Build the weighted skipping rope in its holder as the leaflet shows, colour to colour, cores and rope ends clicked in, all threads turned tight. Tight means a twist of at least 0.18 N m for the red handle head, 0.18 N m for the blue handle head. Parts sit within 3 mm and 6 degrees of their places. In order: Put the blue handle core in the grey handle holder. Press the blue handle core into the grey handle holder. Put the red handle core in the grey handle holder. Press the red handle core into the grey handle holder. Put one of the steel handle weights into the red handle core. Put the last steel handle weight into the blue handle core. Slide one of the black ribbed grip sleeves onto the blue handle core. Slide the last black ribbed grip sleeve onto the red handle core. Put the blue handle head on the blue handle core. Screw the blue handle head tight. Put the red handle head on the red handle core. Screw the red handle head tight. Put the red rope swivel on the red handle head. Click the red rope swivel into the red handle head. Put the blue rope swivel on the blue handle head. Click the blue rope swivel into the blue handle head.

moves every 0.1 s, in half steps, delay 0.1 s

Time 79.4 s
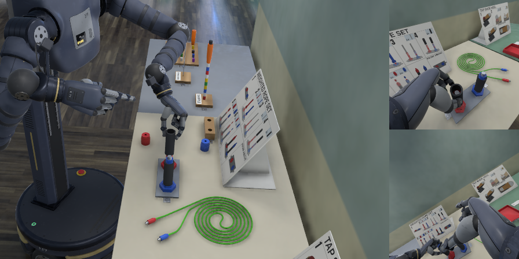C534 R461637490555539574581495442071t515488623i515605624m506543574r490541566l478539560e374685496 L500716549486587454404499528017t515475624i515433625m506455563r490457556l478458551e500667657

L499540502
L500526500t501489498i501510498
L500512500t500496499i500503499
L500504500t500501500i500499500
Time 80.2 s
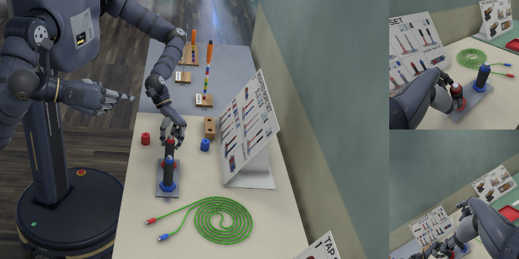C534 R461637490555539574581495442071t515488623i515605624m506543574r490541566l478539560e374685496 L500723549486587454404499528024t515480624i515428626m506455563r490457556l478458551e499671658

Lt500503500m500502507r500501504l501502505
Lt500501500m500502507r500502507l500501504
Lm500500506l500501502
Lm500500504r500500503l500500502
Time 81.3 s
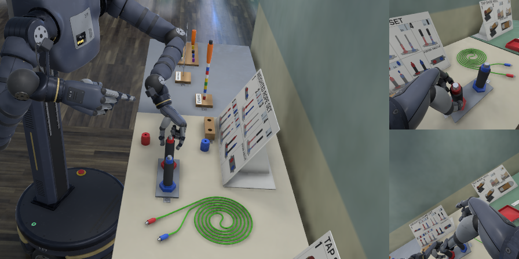C534 R461637490555539574581495442071t515488623i515605624m506543574r490541566l478539560e374685496 L500723549486587454404499528026t515482624i515425626m506457574r490459566l478460558e499671657

R509486519514496495500
R514478526523492492500e504502501 Ll500501501
R515470535532490490500e500500500
R516462542540488488500e500500500
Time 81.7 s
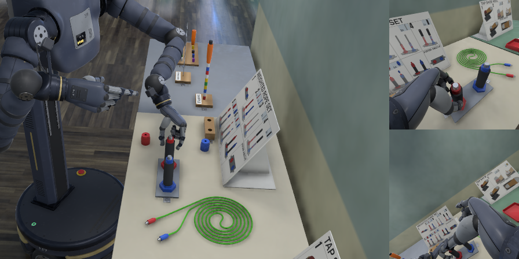C534 R463633495553526580584499445071t515488623i515605624m506543574r490541566l478539560e375685496 L500723549486587454404499527026t515482624i515425626m506457574r490460566l479461560e499671657

R517454546551484489500e501502502
R516446548561480489500e503502503
R515440545571478490500e503504503
R512438539582474495500e503506503 L500502500500502500500
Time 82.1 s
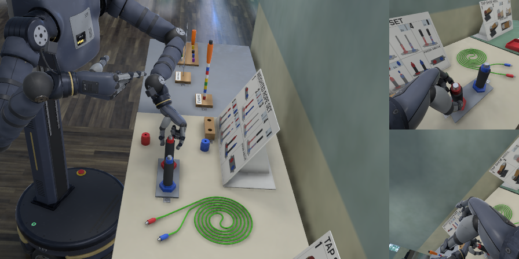C534 R466621505543489590590512458071t515488623i515605624m506543574r490541566l478539560e375685496 L500723549486587454404499527026t515482624i515425626m506457574r490460566l478461560e499671657

R512436526591470500500e503504503 L500500500
R513438514600466504500e503504503
R517448498609462511500e503506503
R526462482617456519500e505506503
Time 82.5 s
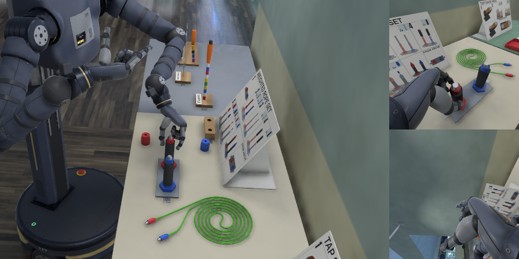C534 R468606509525432569595530495071t515488623i515605624m506543574r490541566l478539560e376686496 L500723549485587454404499528026t515482624i515425626m506457574r490460566l478461560e499671658

R536482466624454525500e505506505
R551508458628452532500e503506505
R564540455633450538500e503506503
R576572456637448543500e503506503
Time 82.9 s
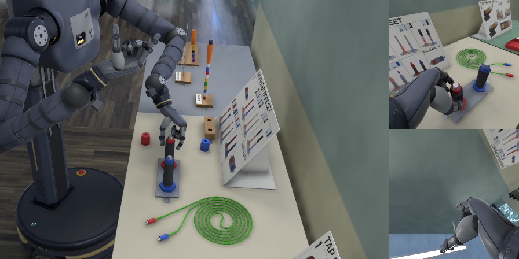C534 R478603499531405498579525555071t515488623i515605624m506543574r490541566l478539560e377687497 L500723549485587454404499528026t515482624i515425626m506457574r490460566l478461560e499671658

R584604467638450548500
R584628481640454550500
R577646500639458554500
R566656518638462556500
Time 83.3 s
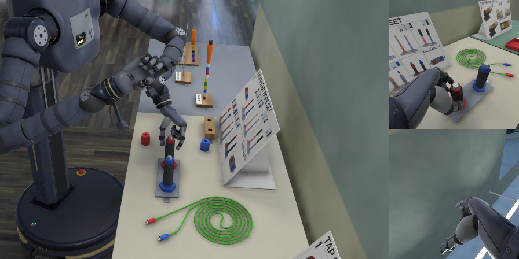C534 R499633491574472439551465578071t515488623i515605624m506543574r490541566l478539560e379688498 L500723549485587454404499528026t515482624i515425626m506457574r490460566l478461560e499671658

R549654532636470555500
R533636538627480553500e516496496
R519610536613490549500e518488488
R507584529602500546500e518482486
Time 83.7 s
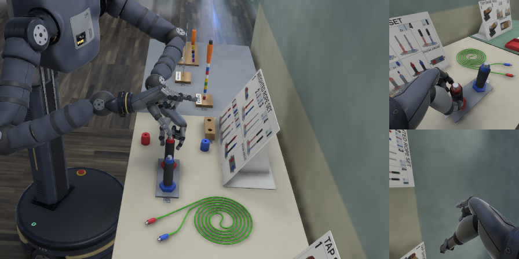C534 R507662498580545460560432542071t515488623i515605624m506543574r490541566l478539560e382688497 L500723549485587454404499528026t515482624i515425626m506457574r490460566l478461560e499671658

R498564522592506543500e518482486
R491548516582512541500e517480484
R488538513573516538500e515482483
R486530513565518534500e514482485
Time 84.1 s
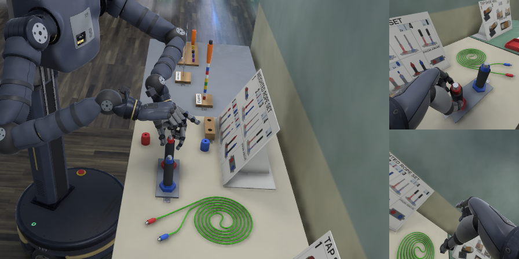C534 R505677504558582500581442494071t515488623i515605624m506543574r490541566l478539560e386684494 L500723549485587454404499528026t515482624i515425626m506457574r490460566l478461560e499671658

R484524512558518532500e511482489
R483520510551518532500e511484490
R483516510544518528500e511486490
R485512510537518524500e508488492
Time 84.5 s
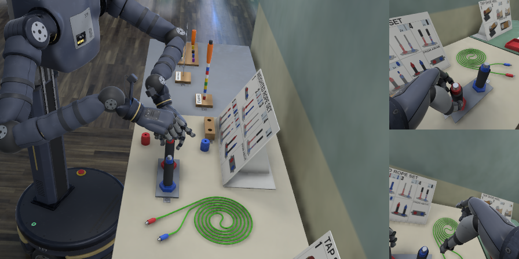C534 R501683508539587529589472464071t515488623i515605624m506543574r490541566l478539560e388681492 L500723549485587454404499528026t515482624i515425626m506457574r490460566l478461560e499671658

R487510509531516523500e508488492
R488506505524512519500e508490494
R491504504519510513500e505494495
R493502502512508509500
